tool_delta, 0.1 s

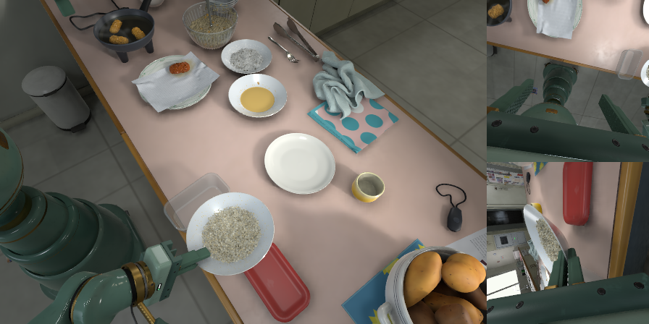R -80 586 123, 71 55 43, -34 81 -47, 4. L -332 274 511, 0 100 0, 58 0 -81, 110. Camera 697, 0 86 51, 100 -1 0

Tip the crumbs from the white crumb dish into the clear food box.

R498498498501502497496 L500500500
